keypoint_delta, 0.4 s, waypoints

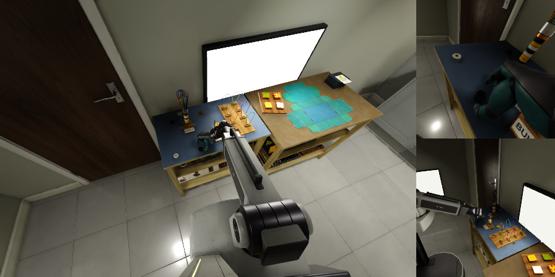R -44 857 503, -20 94 -29, -82 0 58, 30, tips 15 14 122, 15 82 123, 6 36 87, -9 32 79, -18 32 70. Base. Camera 892, 0 84 55, 100 0 0

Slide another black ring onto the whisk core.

R500519500486500509513500490t500511500i500488500m500500500r500500499l500500501 B500500500
